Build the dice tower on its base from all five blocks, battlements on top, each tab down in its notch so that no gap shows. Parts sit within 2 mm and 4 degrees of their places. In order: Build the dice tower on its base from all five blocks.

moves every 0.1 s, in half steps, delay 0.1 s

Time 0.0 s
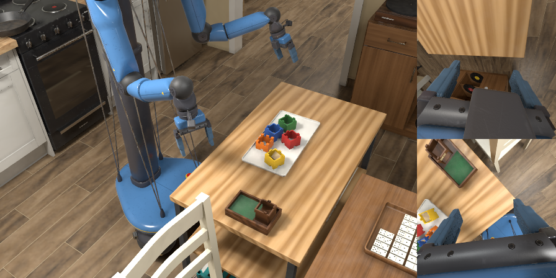C540 R484736516517597483407510464094e423708579 L589749686537593495446526580094e489709684

hold
B501497498
B503489492
B506477484
B509466477
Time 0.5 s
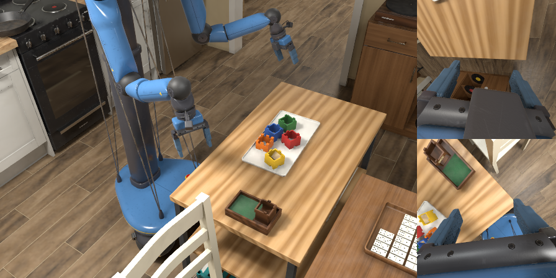C540 R481736513516597482407509465094e421708577 L589750681537593493447527581094e488709681

B511457471
B512450465
B514444461
B515440459
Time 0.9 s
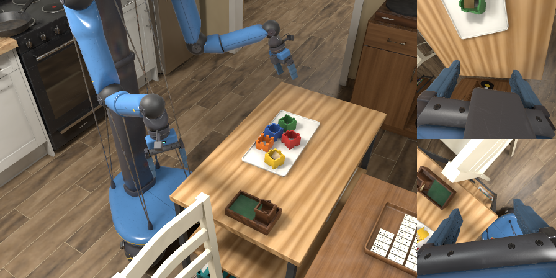C540 R458737487514597481404509475094e407708561 L582749644536593490455526586094e483709658

B515438458
B514439457
B514442459
B513447463
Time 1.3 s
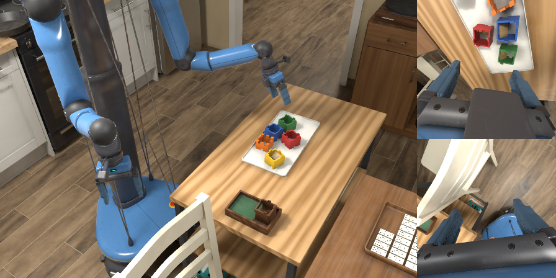C540 R424736459512597480401510487094e383708538 L568749598535593486467526591094e471709625

B511453467
B509461473
B508471480
B505482487
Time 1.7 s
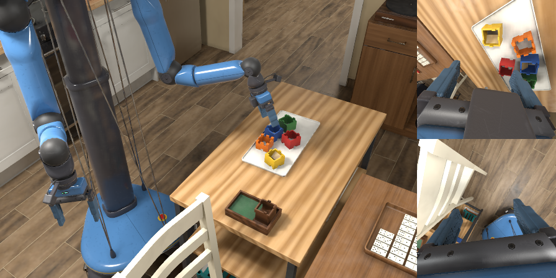C540 R397737441510597479401510497094e362708523 L553749566534593483476526593094e459709600

hold
hold
hold
hold
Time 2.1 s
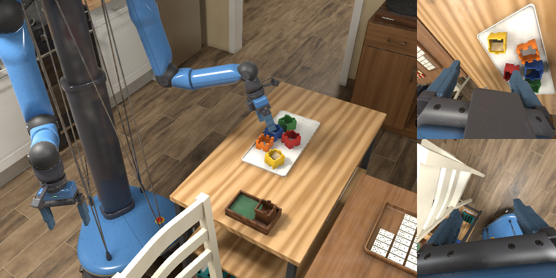C540 R394736439510597478400510498094e358708520 L551749562533593482477526594094e456709595

hold
hold
hold
hold
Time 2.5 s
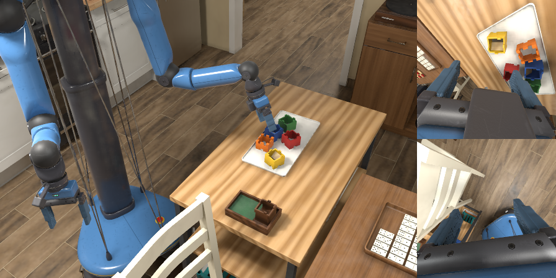C540 R393736439510597478400510498094e358708520 L551749562533593482477526594094e456709595

hold
hold
L512502525502494504472
L520502551505488511500
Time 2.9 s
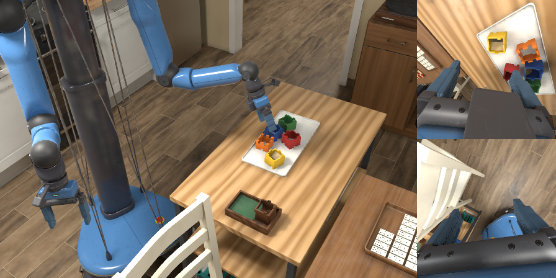C540 R394736439510597478400510498094e358708520 L552750564532593483475525593094e457709595

R498500499 L528502568507484515500
L534502580507480517500
L537502587508478520500
L537504590508478520500
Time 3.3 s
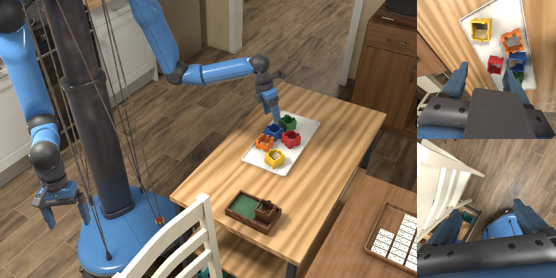C540 R393736439510597478400510498094e358708520 L558750579523597491461518590066e465707596

L535504589508480520500
L535502586506480519500
L531500578505480518500
L526500567504482515500
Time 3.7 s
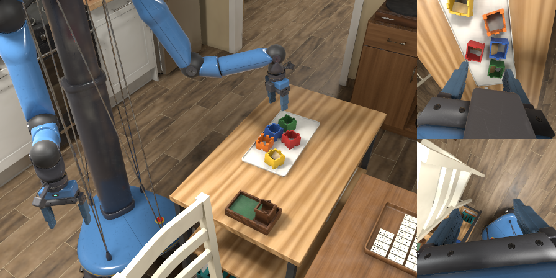C540 R394736439510597478400510498094e358708520 L566751598509600498445507584066e480702599

L522500555502486511500
L517500542500490510500
L508498523
L503498507
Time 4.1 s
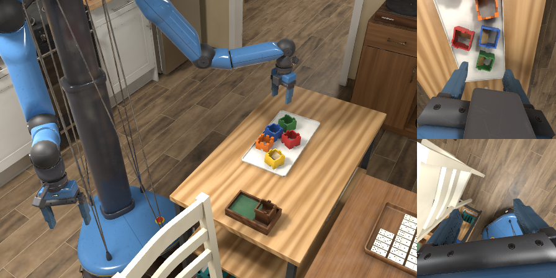C540 R394736439510597478400510498094e358708520 L571751609500600499437501578066e491695604

hold
hold
hold
hold
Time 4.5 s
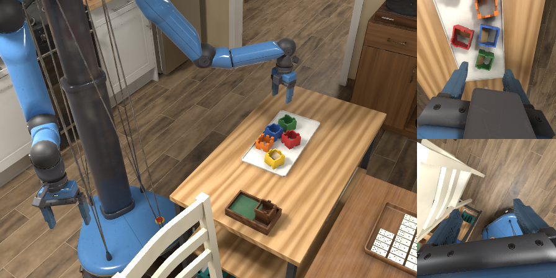C540 R393736439510597478400510498094e358708520 L571751609500600499437500578066e491695604

hold
hold
L498500499
hold
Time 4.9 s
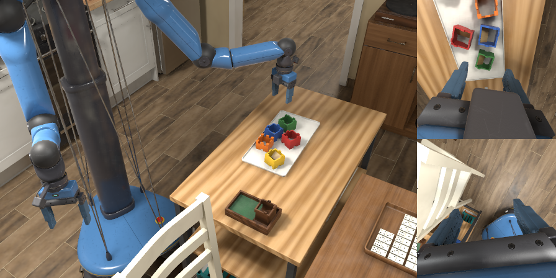C540 R394736439510597478400510498094e358708520 L571751609500600499437501578066e491695604

hold
hold
R500502500 L500502500
R500512500e500514500 L500514500e503512500
R500528500e500530500 L500528500e503528500
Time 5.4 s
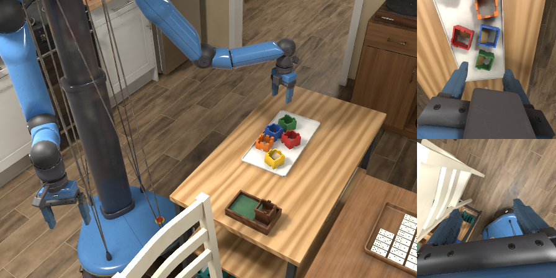C540 R393737439510597478400510498094e358708520 L571752609500600499437500578066e491695604

R500540500e499540502 L500540500e501538498
R500550500e498542503 L501548498e501540498
R500550500e498542503 L500548500e501540498
R500542500e499540502 L500540500e500540500
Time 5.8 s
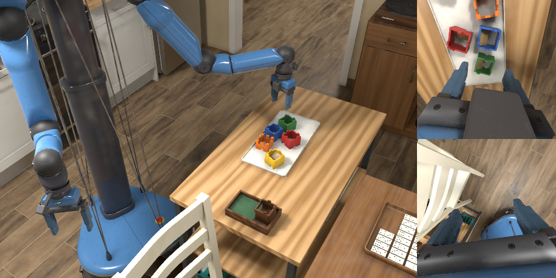C540 R393747439510597479400510498094e358718521 L571762609500600499437500578066e491705604

R499536502e500540500 L499536502e500538500
R499536502e500540500 L499536502e500538500
R500538500e500540500 L500540500e501538498
R500538500e501540498 L500538500e501538498
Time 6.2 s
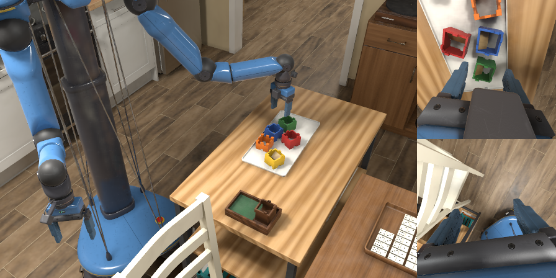C540 R393756439510597478400510498094e358726521 L571771609500600499437500578066e491713604

R500538500e500540500 L500536500e501540498
R500538500e500540500 L500540500e500540500
R500534500e501540498 L500536500e501540498
R500522500e502536494 L500522500e501536498
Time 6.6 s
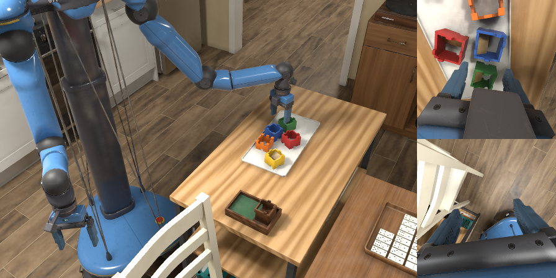C540 R394764439510597478400510498094e358735521 L571780609500600499437500578066e491722604

hold
hold
hold
hold
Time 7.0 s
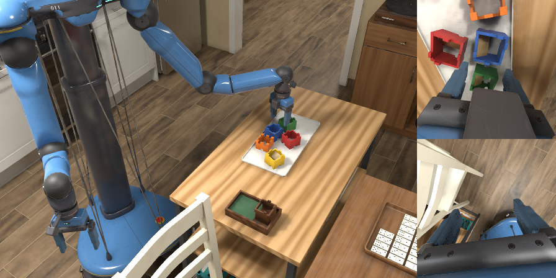C540 R394766439510597478400510498094e358738520 L571781609500600499437500578066e491725604

hold
L490526493502498501500
L480550486
L482552487
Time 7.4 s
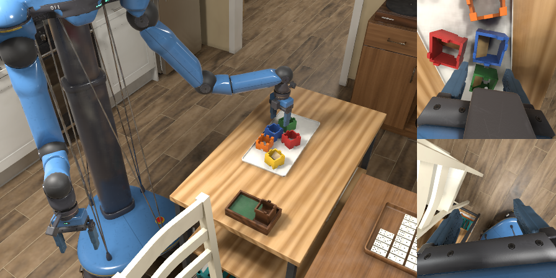C540 R394766439510597478400510498094e358738520 L570783608500600500437500578066e490725603

L490540493
L494524498
hold
hold
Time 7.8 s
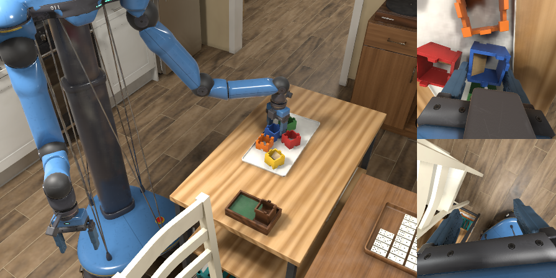C540 R394766439510597478400510498094e358738520 L567792606499600500437499577066e488727602

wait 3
L500500500500500500460
L500500500500500500460
L500498500500500500460
hold
L500500500500500500460
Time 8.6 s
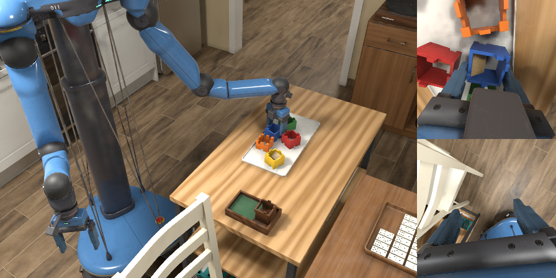C540 R394766439510597478400510498094e358738520 L567792606499600500437500577065e488727602

L500500500500500500490
L500500500500500500490
L500500500500500500490
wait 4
L500472497500492500500
L499442494500484500500
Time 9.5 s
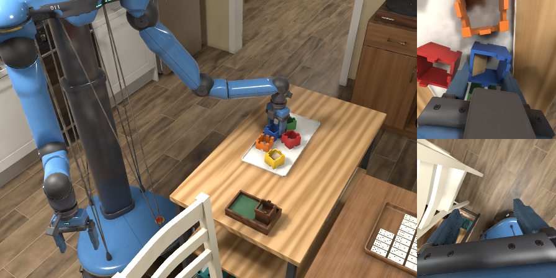C540 R394766439510597478400510498094e358738520 L567792606499600500436499577057e488727602

L494426481500476500500
L489422463500468500500
L486434444500464500500
L482450428500462500500
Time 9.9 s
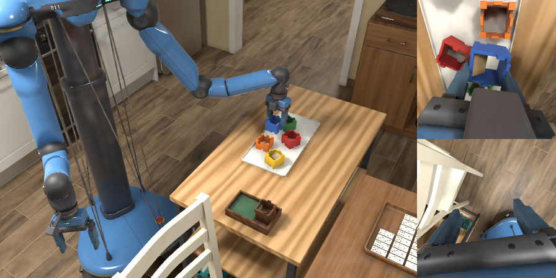C540 R394766439510597478400510498094e358738520 L566775600501600500421500562057e487728601

L478466416499462502500
L477476411499462502500
L479486409500462500500
L477492408500462500500
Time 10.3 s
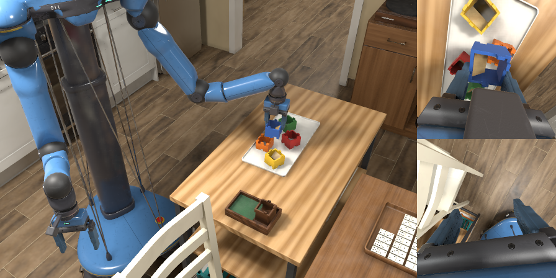C540 R394766439510597478400509498094e358738520 L561768582500600501407500536057e484729594

L476494409499462502500
L476494409499462502500
L477494408500464500500
L479492409498464499500
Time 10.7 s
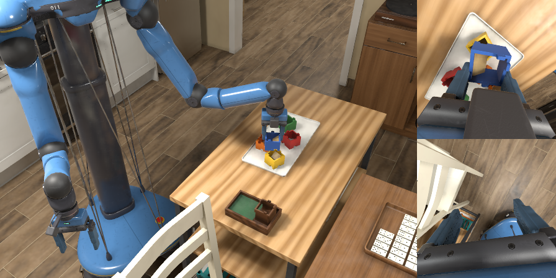C540 R394766439510597478400510498094e358738520 L556767561500600501400500508057e483729586

L479492409498462499500
L476494409500462500500
L476494409499462502500
L476494409497462500500
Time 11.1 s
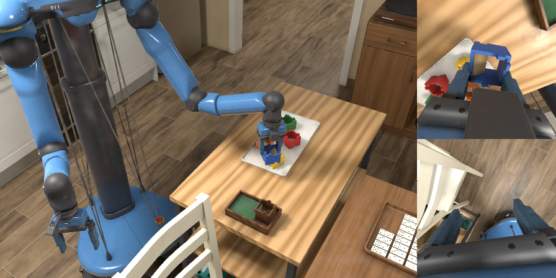C540 R394766439510597478400510498094e358738520 L550766541500600502402500479057e482727578

L476494409500462500500
L477494411500464500500
L479494409498464499500
L477496408498462499500
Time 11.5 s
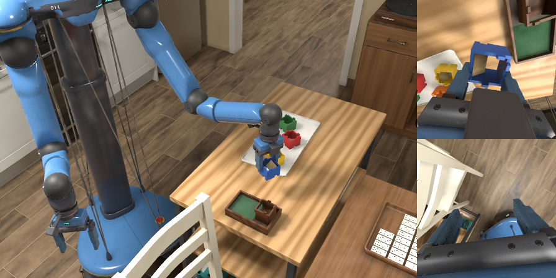C540 R394766439510597478400510498094e358738520 L545765520499600502412500452057e483723568

L476496409499462502500
L477498411499464502500
L478500416498466499500
L480504425498468499500
